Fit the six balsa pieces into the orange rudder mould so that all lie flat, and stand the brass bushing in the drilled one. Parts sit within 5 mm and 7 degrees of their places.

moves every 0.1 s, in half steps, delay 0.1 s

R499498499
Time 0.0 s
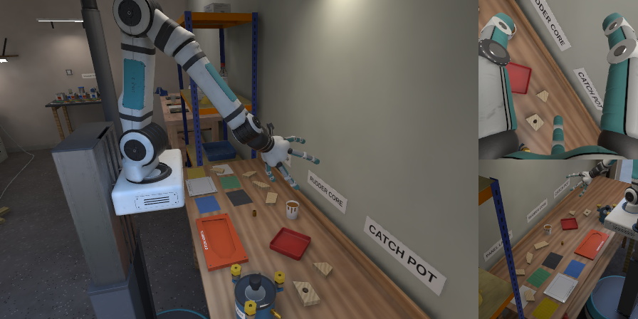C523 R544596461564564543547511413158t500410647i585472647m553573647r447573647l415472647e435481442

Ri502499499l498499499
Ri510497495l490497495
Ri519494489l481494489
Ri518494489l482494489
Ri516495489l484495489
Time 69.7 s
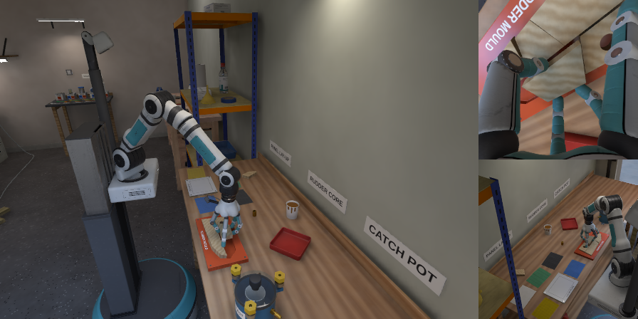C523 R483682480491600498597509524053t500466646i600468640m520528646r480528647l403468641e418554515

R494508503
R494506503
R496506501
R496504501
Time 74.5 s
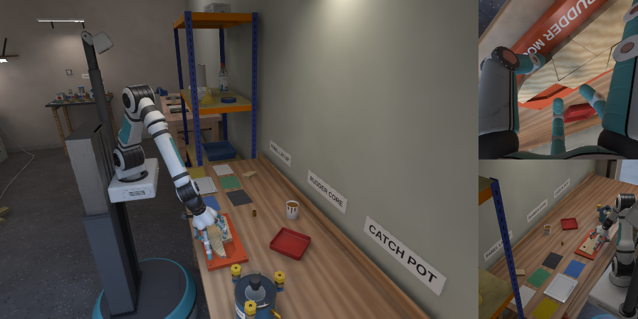C523 R472682469536593511590462523066t500459647i609464632m524533647r476533647l387463629e401546507

hold
hold
R500482506t500497500m502503500r498503500
R503468519499496499500t500496500r498504500
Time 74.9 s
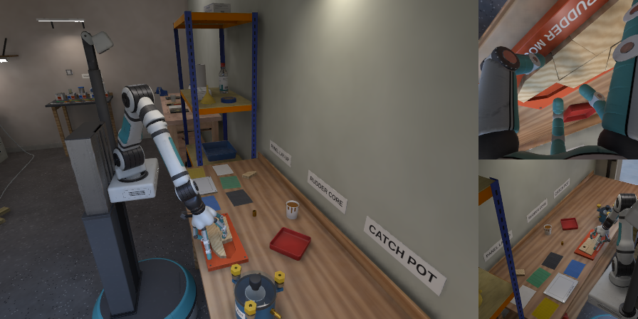C523 R471681469536593511590462523066t500459647i609464632m524533647r476533647l387463629e400546507

R511464557490486498500m502503500r498503500
R521472595482478498500
R528480618475470496500
R529490625469466493500
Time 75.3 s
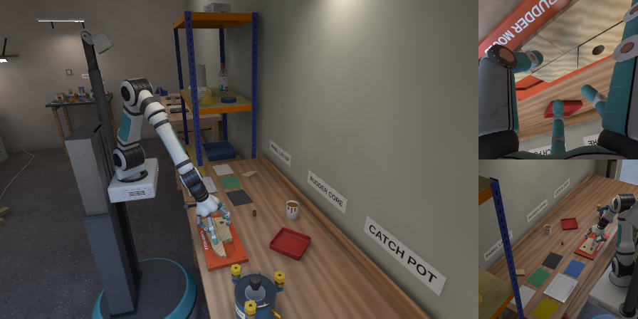C523 R475675483536593507586464536073t500455647i609464632m526536647r474536647l387463629e397541516

R529496625468462491500
R526498622471460491500
R525498612475460493500
R523500603478462493500
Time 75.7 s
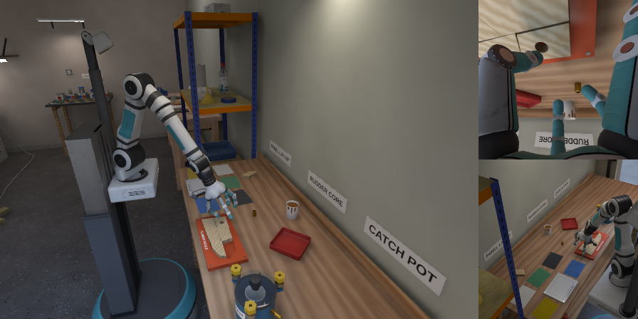C523 R480674506541591497572470563074t500455647i609464632m526536647r474536647l387463629e395537530

R526500603481460493500
R527502613483454496500
R531502621485450498500
R532502625486446499500
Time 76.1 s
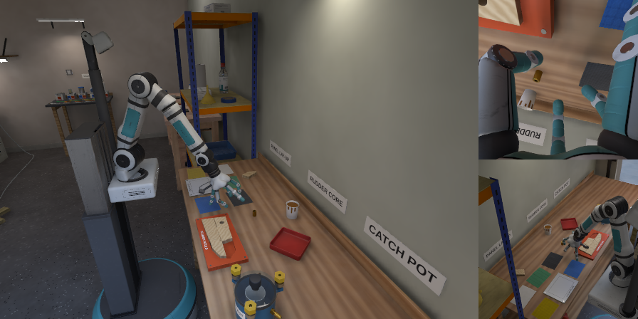C523 R486675532546589497543480588074t500455647i609464632m526536647r474536647l387463629e396537537

R530504629486444499500
R530504629486444499500
R530506629487444501500
R530506629486446502500
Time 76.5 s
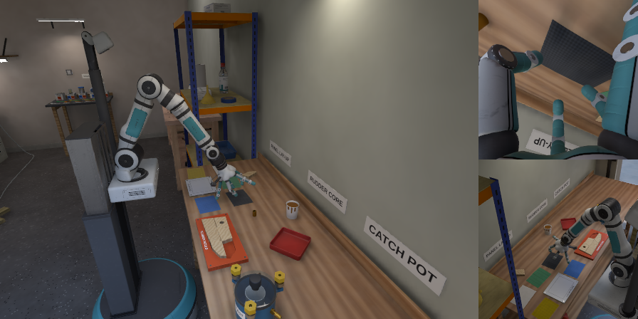C523 R493676559545589506505491599074t500455647i609464632m526536647r474536647l387463629e402540545

R530506626485448508500
R530506623485448516500
R531506618483452523500
R528506612483456529500
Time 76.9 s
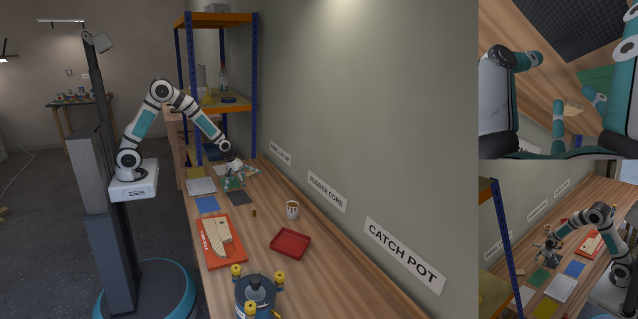C523 R500678586534593511467501594074t500455647i609464632m526536647r474536647l387463629e410545555

R527506605484460530500
R526508600484462530500
R526508595486466526500
R525506591489472521500
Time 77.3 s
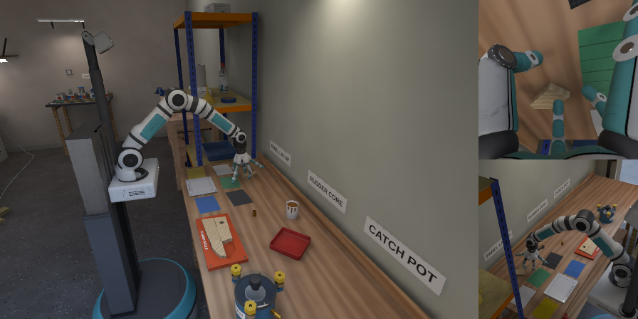C523 R505680609510599504440502580074t500455647i609464632m526536647r474536647l387463629e422558567

R520506579494478514500
R515506565497482508500
R511504542498488504500
R506502519500494500500
